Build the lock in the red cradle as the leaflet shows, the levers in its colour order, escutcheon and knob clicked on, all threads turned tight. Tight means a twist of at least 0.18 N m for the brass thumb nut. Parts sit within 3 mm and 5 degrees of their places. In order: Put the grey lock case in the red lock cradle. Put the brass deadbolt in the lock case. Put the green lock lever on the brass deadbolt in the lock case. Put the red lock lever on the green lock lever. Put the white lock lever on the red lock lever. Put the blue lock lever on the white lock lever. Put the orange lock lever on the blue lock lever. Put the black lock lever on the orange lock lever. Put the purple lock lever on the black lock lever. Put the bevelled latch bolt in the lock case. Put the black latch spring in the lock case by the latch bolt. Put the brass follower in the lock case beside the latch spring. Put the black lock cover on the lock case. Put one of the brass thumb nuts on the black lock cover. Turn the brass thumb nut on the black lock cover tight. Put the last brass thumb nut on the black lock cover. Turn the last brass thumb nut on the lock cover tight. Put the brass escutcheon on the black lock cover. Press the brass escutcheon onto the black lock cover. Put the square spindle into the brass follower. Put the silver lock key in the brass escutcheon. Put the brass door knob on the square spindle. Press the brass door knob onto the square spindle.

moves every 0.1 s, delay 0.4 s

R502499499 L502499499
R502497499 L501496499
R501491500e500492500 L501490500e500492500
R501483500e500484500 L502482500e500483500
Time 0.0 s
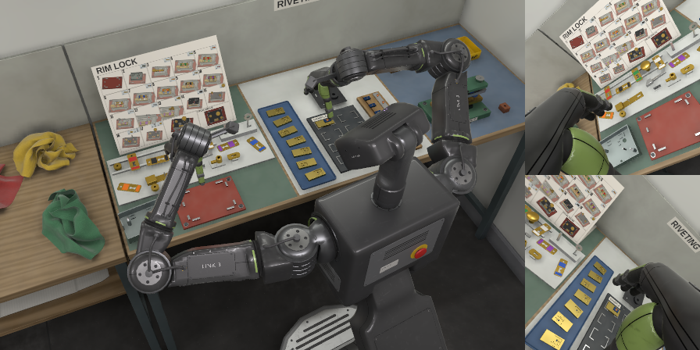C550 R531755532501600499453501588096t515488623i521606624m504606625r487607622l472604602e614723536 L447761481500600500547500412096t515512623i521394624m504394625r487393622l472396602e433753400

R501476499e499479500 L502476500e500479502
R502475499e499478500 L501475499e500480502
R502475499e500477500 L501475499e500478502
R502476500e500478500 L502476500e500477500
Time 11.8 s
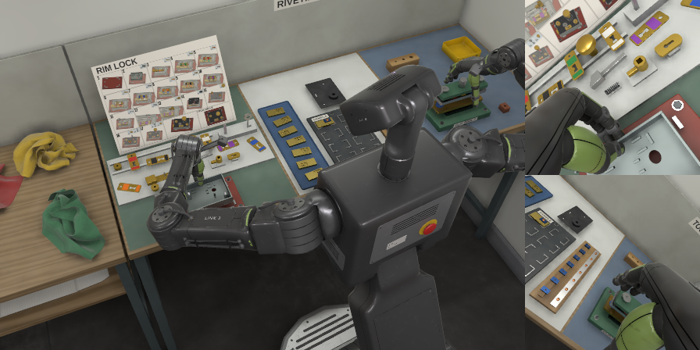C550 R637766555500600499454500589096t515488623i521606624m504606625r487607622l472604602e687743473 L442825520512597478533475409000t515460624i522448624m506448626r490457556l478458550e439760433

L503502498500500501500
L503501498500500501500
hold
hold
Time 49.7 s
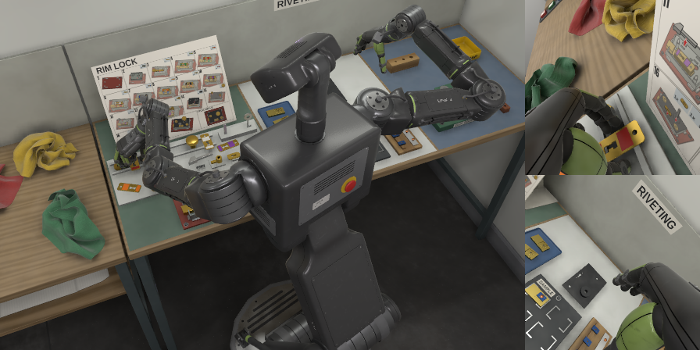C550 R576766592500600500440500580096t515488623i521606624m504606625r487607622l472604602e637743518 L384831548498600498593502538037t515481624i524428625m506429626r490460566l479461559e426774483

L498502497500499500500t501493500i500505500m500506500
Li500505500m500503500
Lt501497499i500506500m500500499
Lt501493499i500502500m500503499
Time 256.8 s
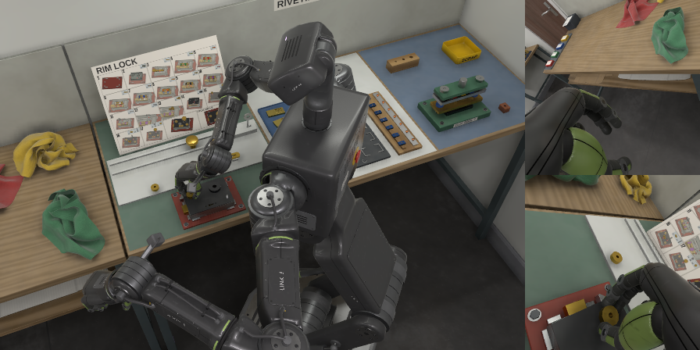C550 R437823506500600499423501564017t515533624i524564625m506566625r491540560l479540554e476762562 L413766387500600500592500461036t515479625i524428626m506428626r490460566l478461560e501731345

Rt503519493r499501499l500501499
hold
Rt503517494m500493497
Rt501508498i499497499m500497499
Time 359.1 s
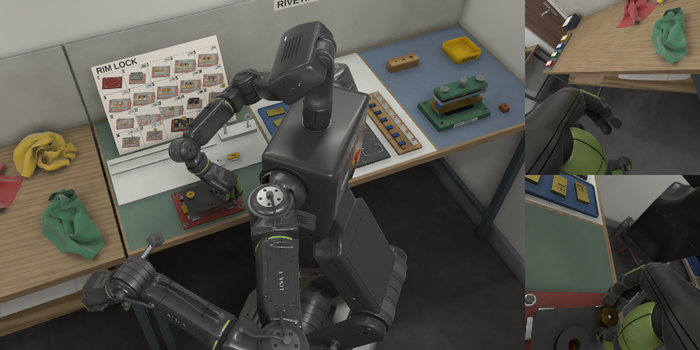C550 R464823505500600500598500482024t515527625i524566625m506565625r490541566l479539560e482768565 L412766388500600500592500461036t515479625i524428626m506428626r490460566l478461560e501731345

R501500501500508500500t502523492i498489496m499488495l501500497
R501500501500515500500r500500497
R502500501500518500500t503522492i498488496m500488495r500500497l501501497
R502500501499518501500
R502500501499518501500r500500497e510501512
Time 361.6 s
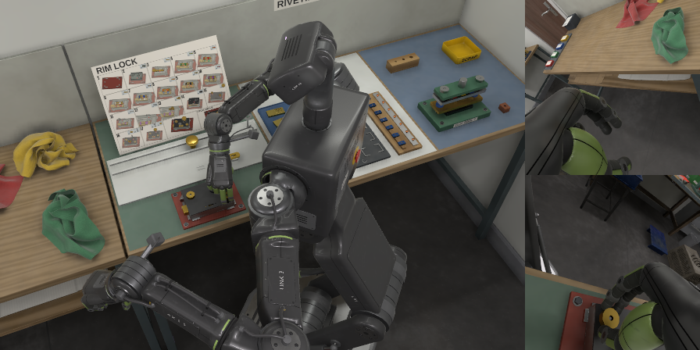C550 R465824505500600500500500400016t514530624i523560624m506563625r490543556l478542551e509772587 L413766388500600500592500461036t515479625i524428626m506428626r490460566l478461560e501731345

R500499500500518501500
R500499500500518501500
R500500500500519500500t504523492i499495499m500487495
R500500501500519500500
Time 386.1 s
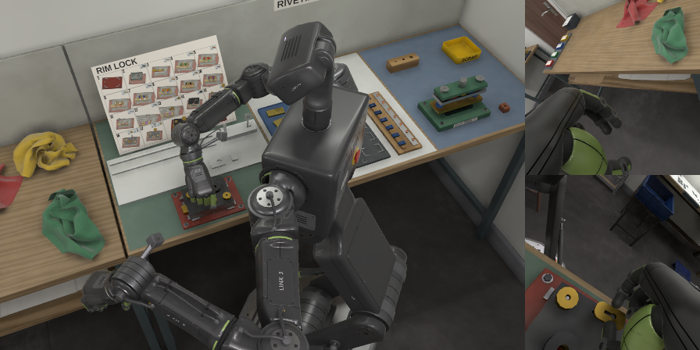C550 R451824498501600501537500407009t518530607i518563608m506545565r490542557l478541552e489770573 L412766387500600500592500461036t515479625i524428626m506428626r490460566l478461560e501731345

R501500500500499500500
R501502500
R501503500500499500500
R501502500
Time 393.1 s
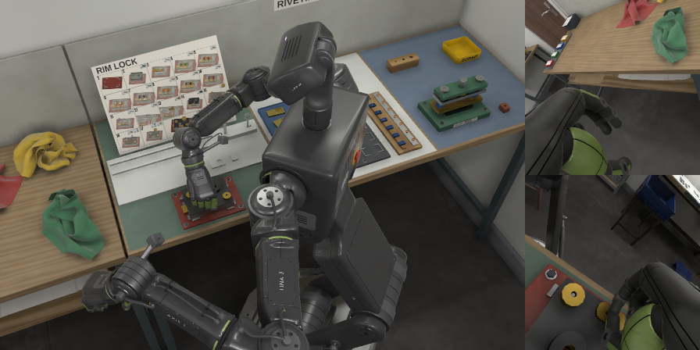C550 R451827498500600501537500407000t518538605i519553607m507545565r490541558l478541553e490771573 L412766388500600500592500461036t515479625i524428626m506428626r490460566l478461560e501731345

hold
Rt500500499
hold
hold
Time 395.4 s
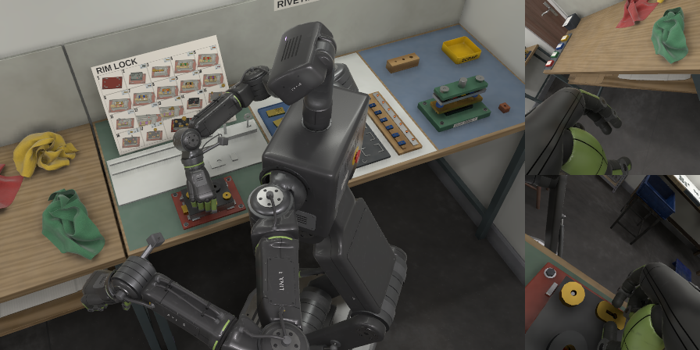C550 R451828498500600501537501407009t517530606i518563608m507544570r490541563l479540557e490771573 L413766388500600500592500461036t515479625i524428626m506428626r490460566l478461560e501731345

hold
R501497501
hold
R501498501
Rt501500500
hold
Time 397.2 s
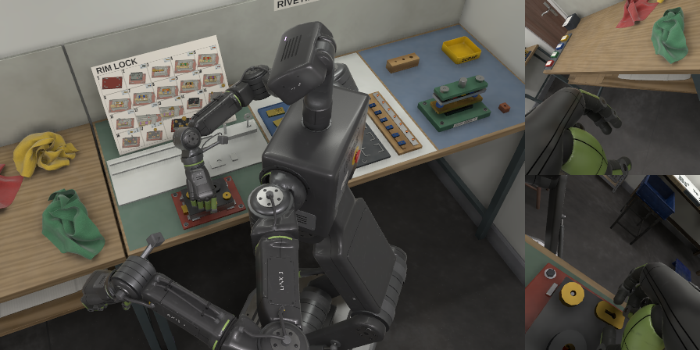C550 R451827498500600501537501407017t517524606i517569607m506544574r490540566l479539560e490770574 L412766388500600500592500461036t515479625i524428626m506428626r490460566l478461560e501731345

R501494501
hold
hold
hold
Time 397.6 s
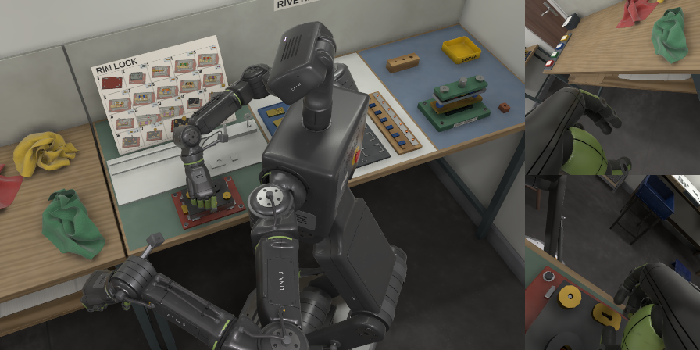C550 R451825498500600501537501407017t517524606i517569607m506544574r490540566l479539560e489770574 L412766388500600500592500461036t515479625i524428626m506428626r490460566l478461560e501731345

R501495500
R501491500
R501488500
R502489501
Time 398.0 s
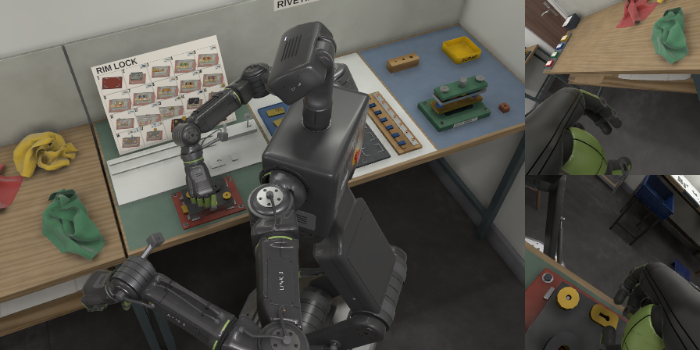C550 R451823498500600501537501407017t517524606i517569607m506544574r490540566l479539560e489769574 L412766388500600500592500461036t515479625i524428626m506428626r490460566l478461560e501731345

R501493501
hold
hold
hold
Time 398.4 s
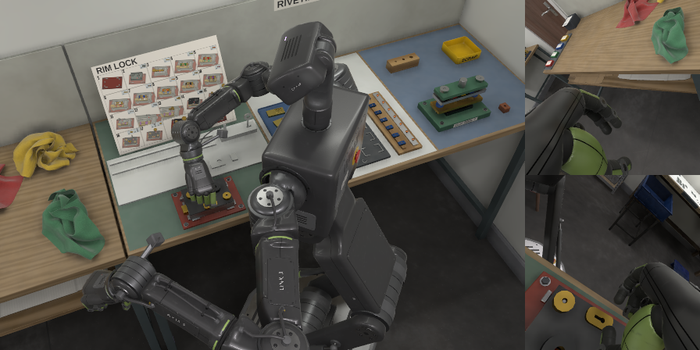C550 R451819498500600501537501407017t517524606i517569607m506544574r490540566l479539560e489768575 L412766388500600500592500461036t515479625i524428626m506428626r490460566l478461560e501731345

Rt501500501i500501502
Rt501495509i498509511
Rt501482517i498522517
Rt499470516i498529514
Rt500470509i500524506
Rt498480501i501515499
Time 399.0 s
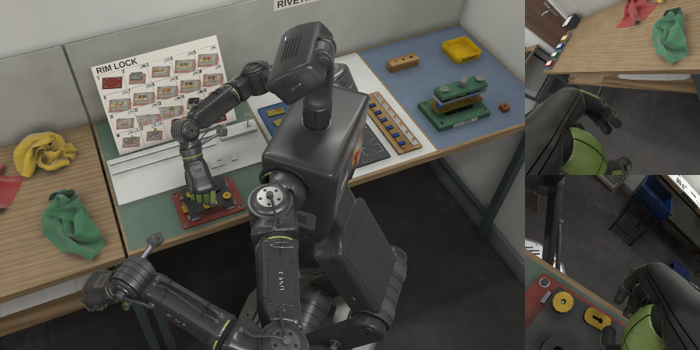C550 R451819498500600501537501407019t517524608i516571611m506544574r490540566l479539560e489767575 L412766388500600500592500461036t515479625i524428626m506428626r490460566l478461560e501731345

Rt498491498
Rt498497499
hold
R502497502t500512501i500486502
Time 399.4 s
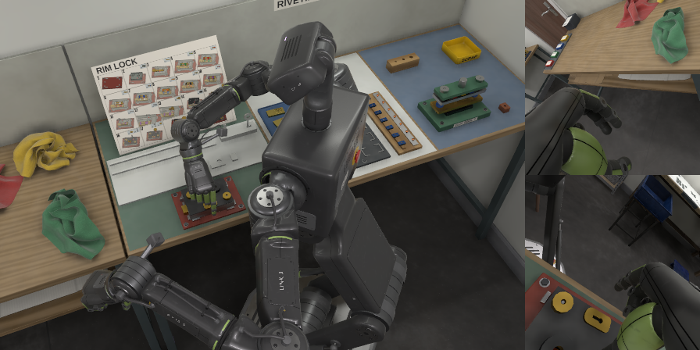C550 R451819498500600501537501407067t517491624i515603625m506544574r490540566l479539560e489767575 L412766388500600500592500461036t515479625i524428626m506428626r490460566l478461560e501731345

R502491505i500482502
R502485511t500514501i500484501
R504485519499500500500t500511500i500488500
R505488527t499512500i499488500
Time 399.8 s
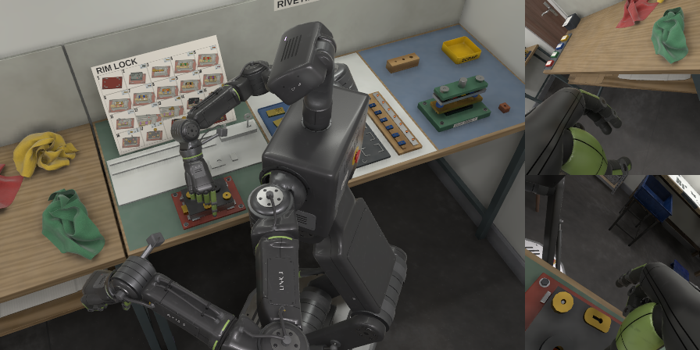C550 R451819498500600501537501407068t515490624i515603624m506544574r490540566l479539560e489767575 L412766388500600500592500461036t515479625i524428626m506428626r490460566l478461560e501731345

R505490534499501500500t500513500i500488500
R505492537t500511500i500488500e519490519
R506496539499501499500t500510500i500488500e520491518
R505498539t500509500i500490500
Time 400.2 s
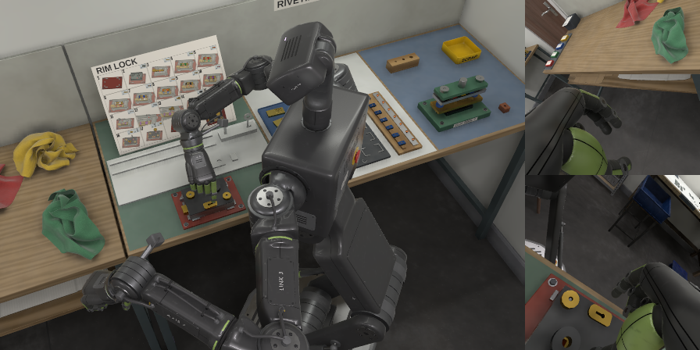C550 R452814505500600500537500407044t515505625i515585625m506544574r490540566l479539560e491765578 L412766388500600500592500461036t515479625i524428626m506428626r490460566l478461560e501731345

R505499539499500499500t500509500i500495500
R506499539t500500499i500497500
R506499540499501500500t500501499i500495499m500500498r500500498l500501499
R506499539499501500500t500504500i500498500m501500500r499500500l500501500
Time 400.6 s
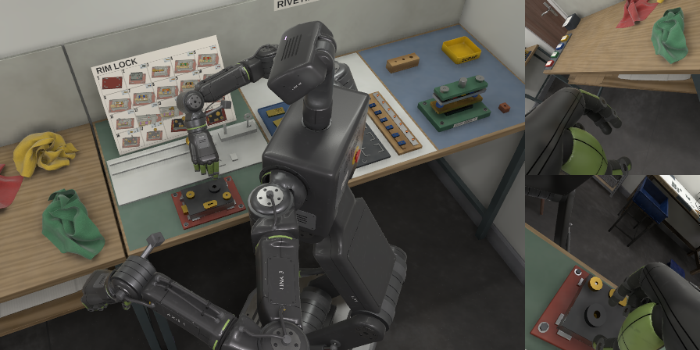C550 R453811521501600498535498406023t515519625i515570626m506544574r490540566l479539560e499761587 L412766388500600500592500461036t515479625i524428626m506428626r490460566l478461560e501731345

R505499539499501499500t500504501
R505499539t500504500m500500501r500500501l500500501e513492508
R506499540t500502500
R506499539499501500500t500502500
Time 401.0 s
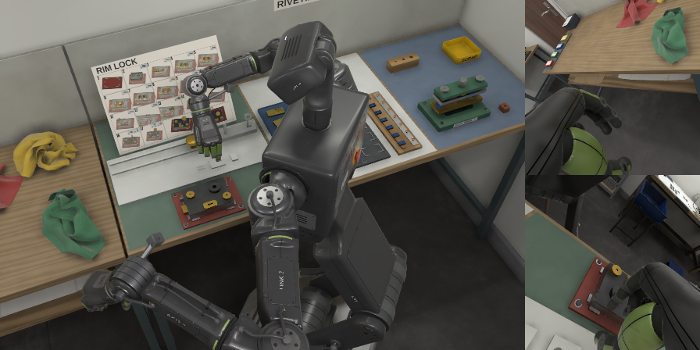C550 R455811538501600497534496406016t515523624i515564625m506543573r490540565l478539559e508760593 L412766388500600500592500461036t515479625i524428626m506428626r490460566l478461560e501731345

R505499539
R505500538
R505500535500501499500
R504501530
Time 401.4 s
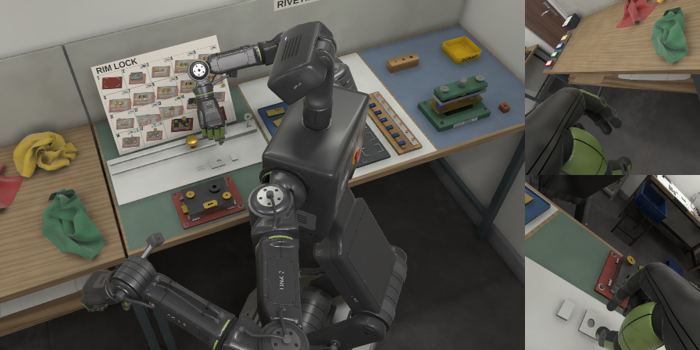C550 R457811558502600495533495406012t515527624i515565626m506543574r490540566l478539560e516757597 L412766388500600500592500461036t515479625i524428626m506428626r490460566l478461560e501731345

R504502523500500500500
R503503517
R502502509500500500500
hold
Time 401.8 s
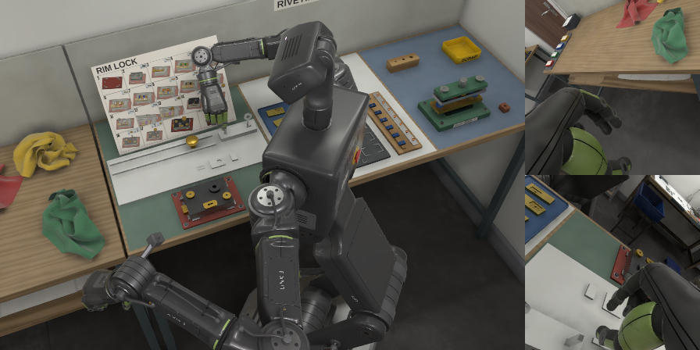C550 R458811573503600494532493405011t515528625i515565626m506543574r490540566l478539560e518756598 L413766388500600500592500461036t515479625i524428626m506428626r490460566l478461560e501731345

R501499499
hold
hold
R501504500
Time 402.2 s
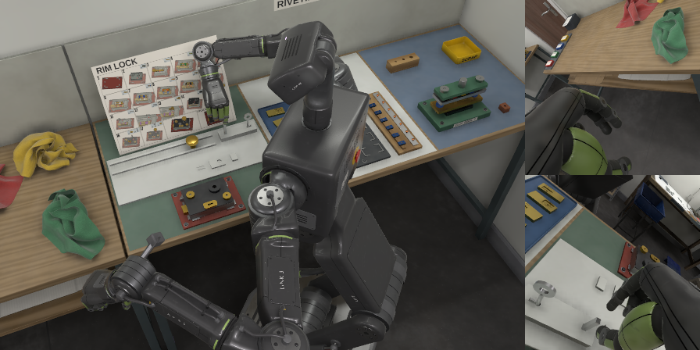C550 R458813578502600493532493406011t515528625i515565626m506543574r490540566l478539560e518756598 L413766388500600500592500461036t515479625i524428626m506428626r490460566l478461560e501731345

R502509500501500500500e499500500
R502511500
R501510500
R501510500
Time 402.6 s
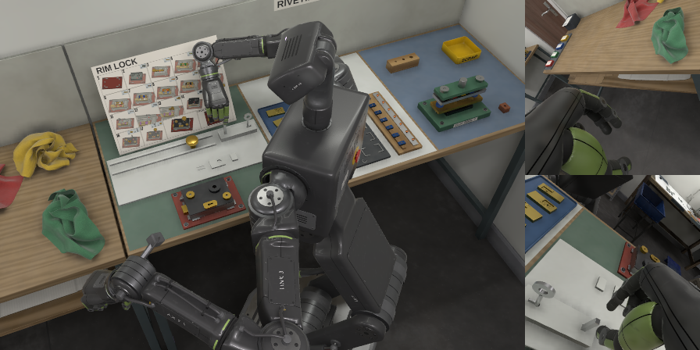C550 R458813577502600494532493406011t515528625i515565626m506543574r490540566l478539560e518756598 L412766388500600500592500461036t515479625i524428626m506428626r490460566l478461560e501731345

R501508500t499505500i500494500
R501505500
R501502500500501500500t500506500i500494500
Rt500505500i500494500
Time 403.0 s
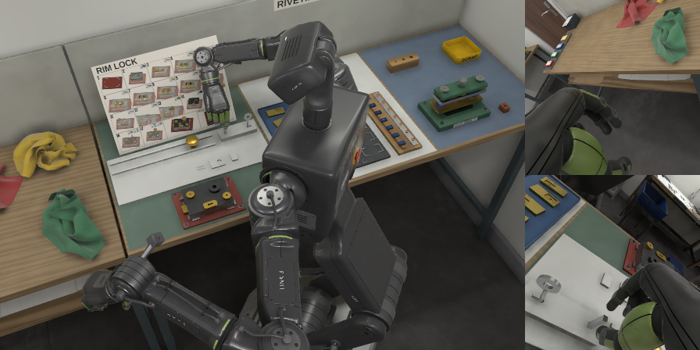C550 R459818577503600494532494405011t515528625i515565626m506543574r490540566l478539560e518757597 L413766388500600500592500461036t515479625i524428626m506428626r490460566l478461560e501731345

Rt500505500i501494500
Rt500505500i501494500
Rt500502499
R501499500500499501500t501506498i501493497m500500499r500500499l501500499
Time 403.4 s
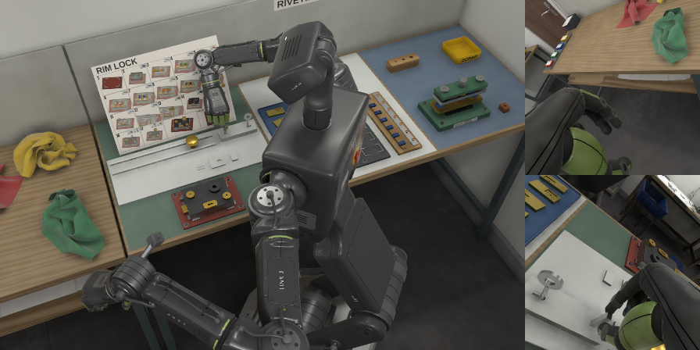C550 R459820577503600494531494405003t515534625i516559626m506543574r490540566l478539560e518758597 L412766388500600500592500461036t515479625i524428626m506428626r490460566l478461560e501731345

Rt501508497i501491496m500500497r500500497l501500497
hold
R501498501t501510497i501491497m500500497r500500497
R501495501m500500497r500500497l500500498
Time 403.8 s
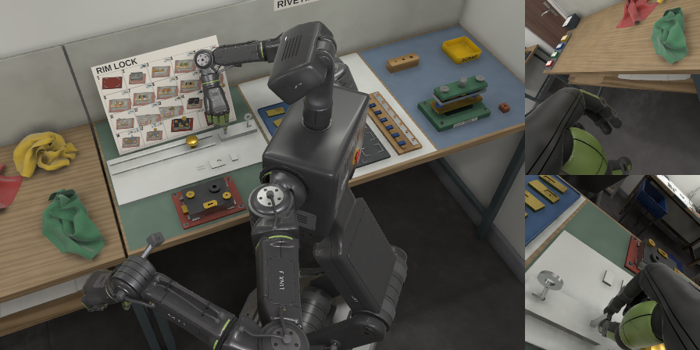C550 R459820577502600494532494405000t515535625i516555626m506543574r490540566l478539560e518758597 L413766388500600500592500461036t515479625i524428626m506428626r490460566l478461560e501731345

R501491500m500500497l500500498
R501489500
R501489500m500500497r500500497l501501498
R501489500
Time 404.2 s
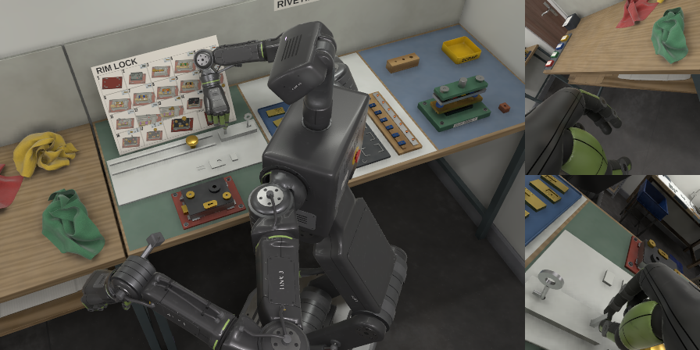C550 R459819577502600494532494405000t515537624i516555626m506544570r490540562l479539557e518758597 L412766388500600500592500461036t515479625i524428626m506428626r490460566l478461560e501731345

R501490500
R501493500m500501498r500501498l500501498
hold
hold
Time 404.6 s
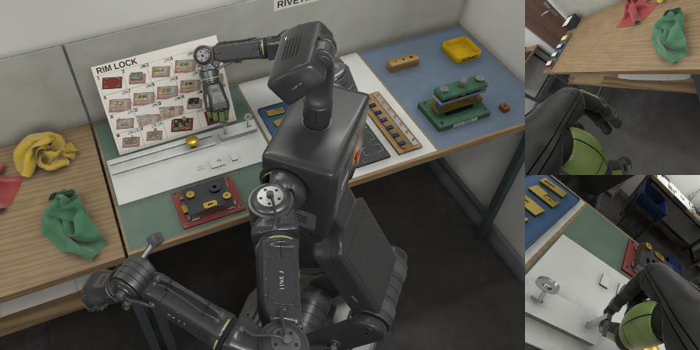C550 R459815577502600494532494405000t515536624i516555626m506544567r490540560l479540554e518756598 L413766388500600500592500461036t515479625i524428626m506428626r490460566l478461560e501731345

Rm500500499r499502499
R501498499
R501491493
R500484484
R498485468501501500500
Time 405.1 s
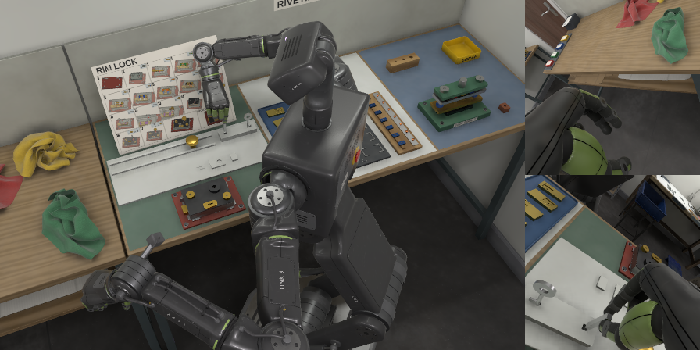C550 R459813577502600494532494405000t515536624i516555626m506545565r490541558l479541552e519755598 L412766388500600500592500461036t515479625i524428626m506428626r490460566l478461560e501731345

R496489454e494497499
R495494447
R495497445500501500500
R496500445
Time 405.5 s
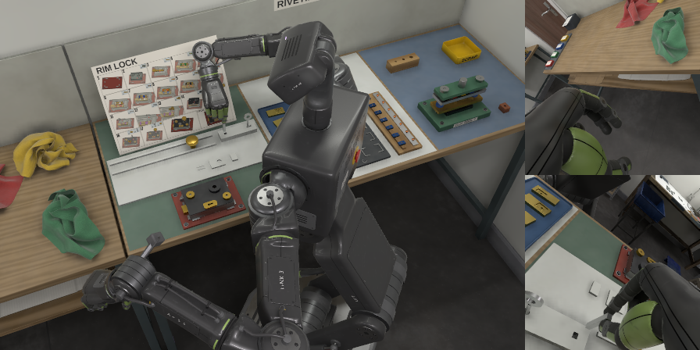C550 R458808570502600495531495405000t515536624i516555626m506545565r490543557l479541552e519755599 L413766388500600500592500461036t515479625i524428626m506428626r490460566l478461560e501731345

R496500446500501500500
R496499446500502500500
R496499447e476505487
R496500450
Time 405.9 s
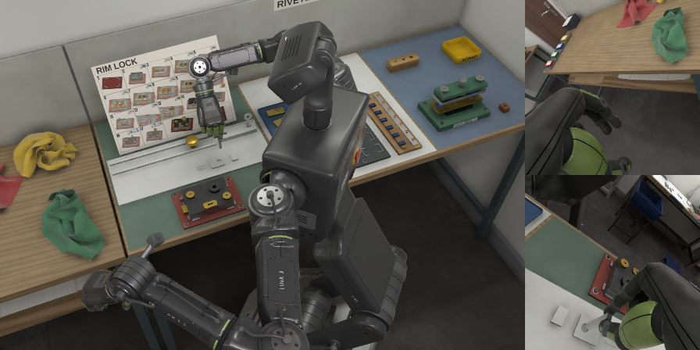C550 R456807546502600496530495405000t515536624i516555626m506545565r490543557l479541552e513757596 L412766388500600500592500461036t515479625i524428626m506428626r490460566l478461560e501731345

R496500456500501501500
R498502471
R500504487
R502503497
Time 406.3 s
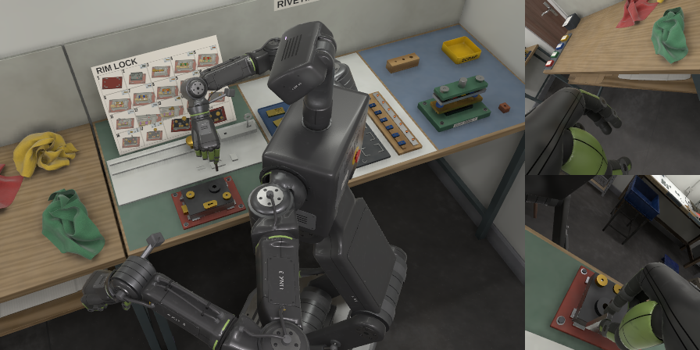C550 R455807525503600497529496404000t515536624i516555626m506545565r490543557l479541552e505759592 L412766388500600500592500461036t515479625i524428626m506428626r490460566l478461560e501731345

hold
R501499501
hold
hold
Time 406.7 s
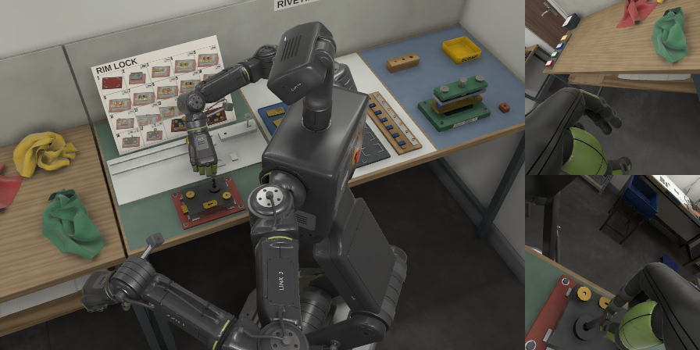C550 R454809514502600497528496404000t515536624i516555626m506545565r490543557l479541552e499762586 L412766388500600500592500461036t515479625i524428626m506428626r490460566l478461560e501731345

R501501500500499500500
R501503501
R501503501
R501503501
R501504500
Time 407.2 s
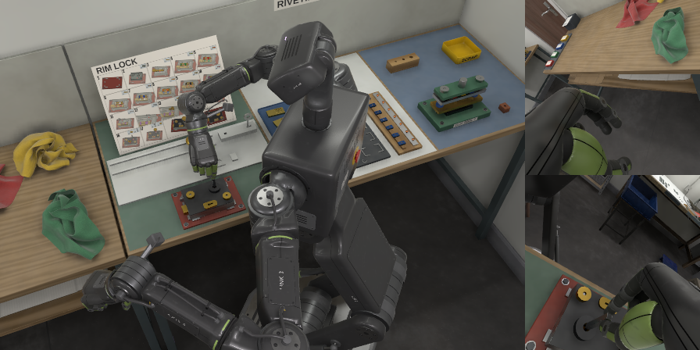C550 R453809514502600497528496404000t515536624i516555626m506545565r490543557l479541552e499762586 L412766388500600500592500461036t515479625i524428626m506428626r490460566l478461560e501731345

R501506500
R501506501
R502506501
R502504501
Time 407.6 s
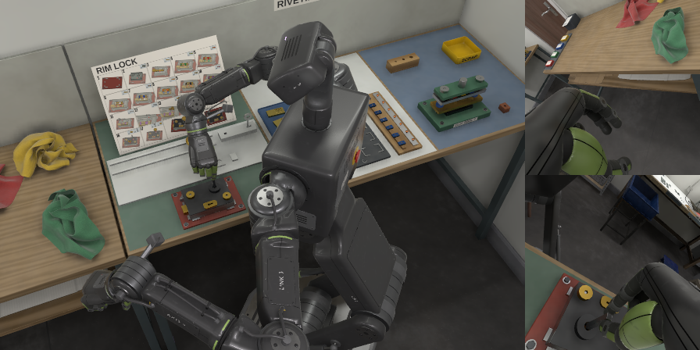C550 R453810514502600497529496404000t515536624i516555626m506545565r490543557l479541552e499762586 L412766388500600500592500461036t515479625i524428626m506428626r490460566l478461560e501731345

R501502501
R501501501
hold
R501500500
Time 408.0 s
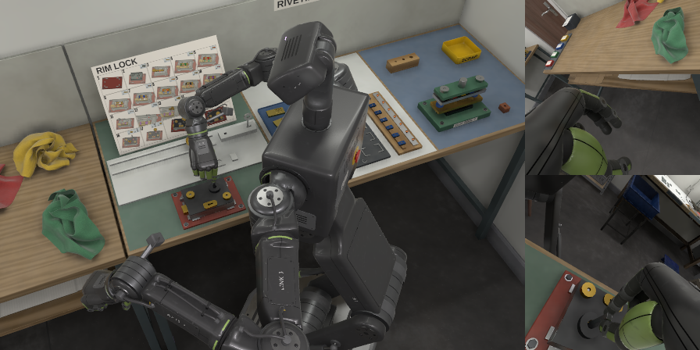C550 R454814514502600497529496404000t515536624i516555626m506545565r490543557l479541552e499764586 L412766388500600500592500461036t515479625i524428626m506428626r490460566l478461560e501731345

hold
R501500500
hold
R501501500
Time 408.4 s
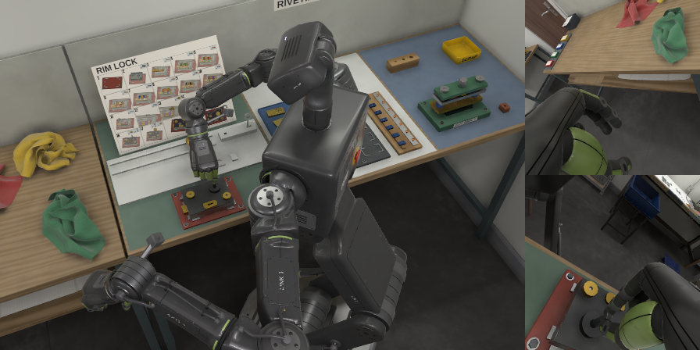C550 R453814514502600497529496404000t515536624i516555626m506545565r490543557l479541552e499764585 L412766388500600500592500461036t515479625i524428626m506428626r490460566l478461560e501731345

R501502501t502509498
hold
hold
hold
R502502500
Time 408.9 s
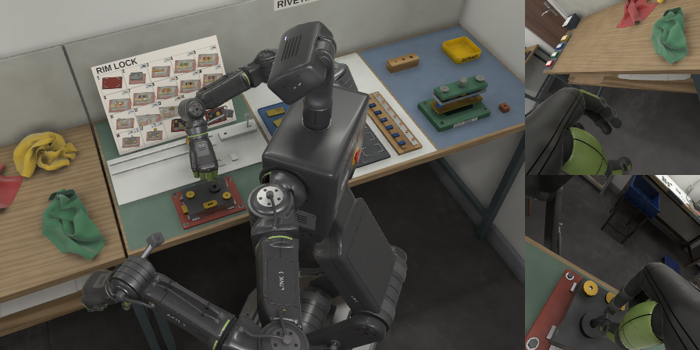C550 R453815514502600497529496404000t515536624i516555626m506545565r490543557l479541552e499765585 L412766388500600500592500461036t515479625i524428626m506428626r490460566l478461560e501731345

R502505500
R501506500
R501506501
R501506501
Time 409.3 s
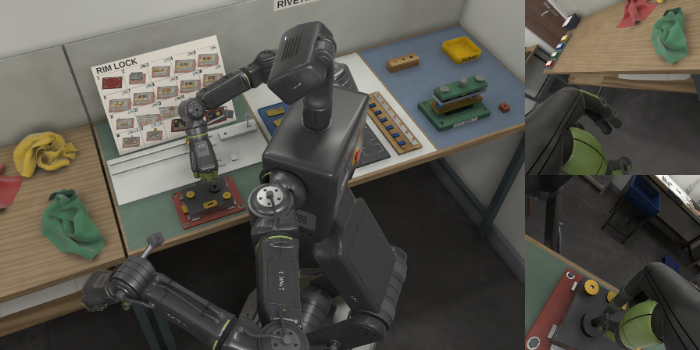C550 R453816514502600497529496404000t515536625i516555626m506545565r490543557l479541552e499765585 L412766388500600500592500461036t515479625i524428626m506428626r490460566l478461560e501731345

R501505500
hold
hold
R501500501
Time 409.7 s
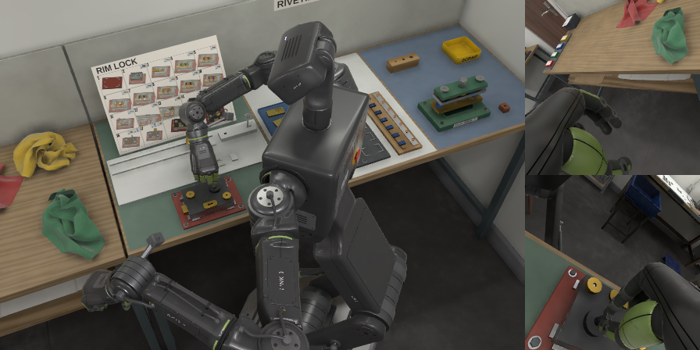C550 R453819514502600497529496404000t515536625i516555626m506545565r490543557l479541552e500766585 L412766388500600500592500461036t515479625i524428626m506428626r490460566l478461560e501731345

hold
Rt501507498i501493498
Rt500502499i500498499
Rt500499500i500501500
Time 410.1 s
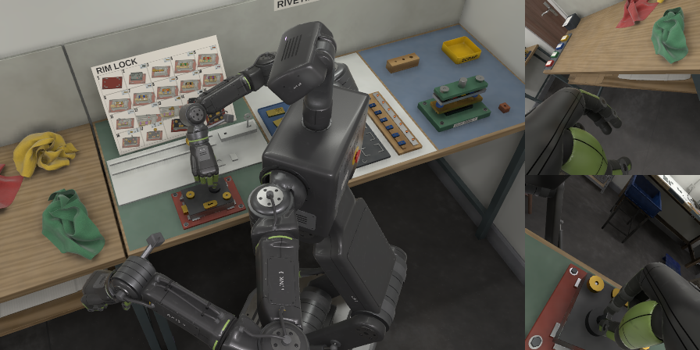C550 R453820514502600497529496404000t515537625i516555626m506545565r490543557l479541552e500767584 L412766388500600500592500461036t515479625i524428626m506428626r490460566l478461560e501731345

Rt500497500i500503500
Rt500495500i499505500
Rt500491499i499510499m500498503r500500503l500499503
Rt500495499i499508499m500498504r500500504
R501496500t500498500i500505500m500500503r500498506
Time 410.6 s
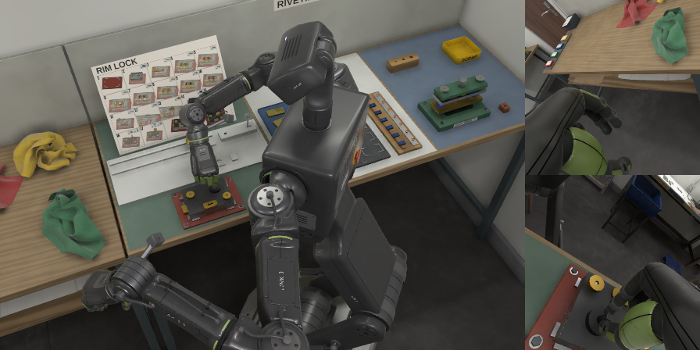C550 R453820514502600497529496404000t515535625i516556626m506545565r490543557l479541552e500767584 L412766388500600500592500461036t515479625i524428626m506428626r490460566l478461560e501731345

R502494500i500501500m500500502r500500503l500500502
R501494500m500500502r500500502
R501494501m500500502r500500502l500500502
R501493501m500500502
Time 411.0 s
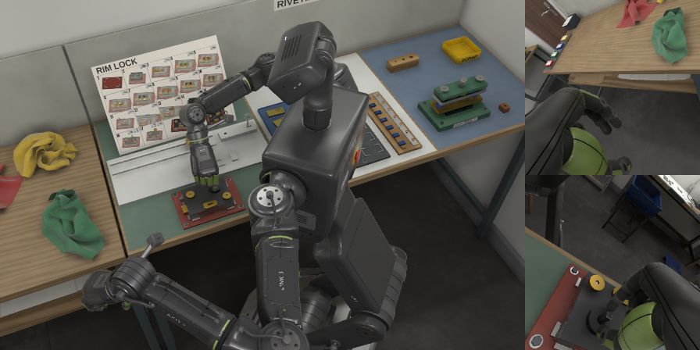C550 R453820514502600497529496404011t515528624i515565625m506543568r490542561l478540555e500767584 L412766388500600500592500461036t515479625i524428626m506428626r490460566l478461560e501731345

R501494500m500500502l500500502e498494502
R501496500m500500502r500499501
Rm500500502r500499501
Rm500500502
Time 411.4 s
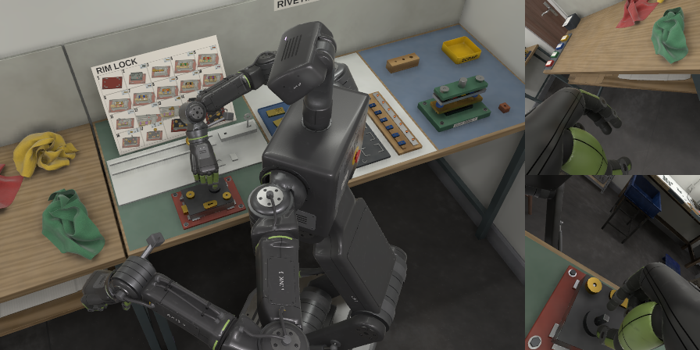C550 R453817514502600497529496404010t515529625i515565625m506543570r490541564l478540557e500766585 L412766388500600500592500461036t515479625i524428626m506428626r490460566l478461560e501731345

Rm500500502r500500501l501499501
Rr500500501
Rm500501502
hold
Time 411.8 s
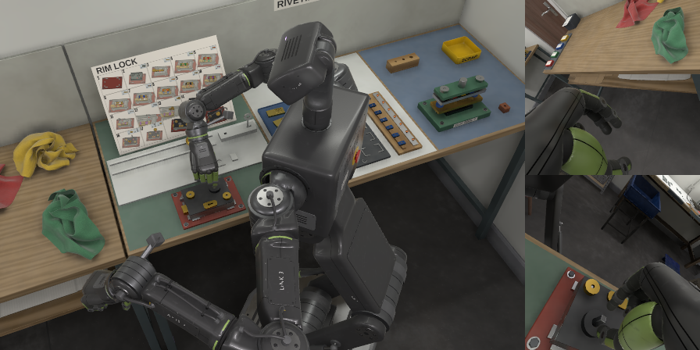C550 R453816514502600497529496404010t515529625i515565625m506543572r490541565l478540558e499764585 L412766388500600500592500461036t515479625i524428626m506428626r490460566l478461560e501731345

hold
hold
hold
hold
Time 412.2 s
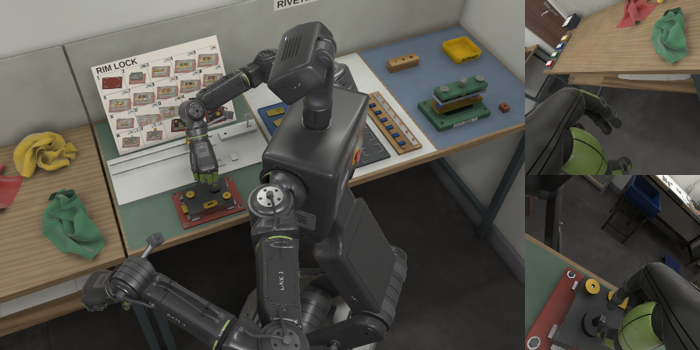C550 R453816514502600497529496404010t515529625i515565625m506543574r490540566l479539559e499764585 L412766388500600500592500461036t515479625i524428626m506428626r490460566l478461560e501731345

hold
hold
R501492500
R502486500
R502489501
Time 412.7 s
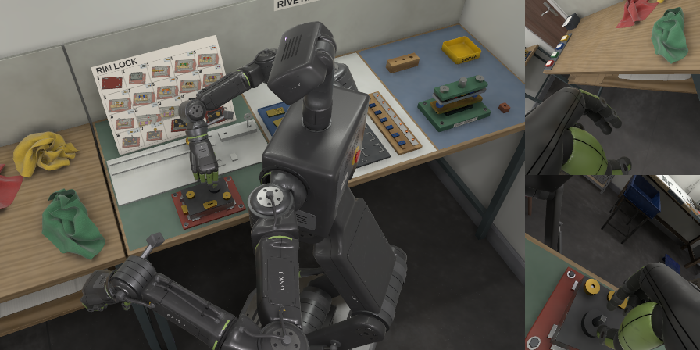C550 R453816514502600497529496404010t515529625i515565625m506544574r490540566l479539559e499764585 L412766388500600500592500461036t515479625i524428626m506428626r490460566l478461560e501731345

R501495501
hold
hold
hold
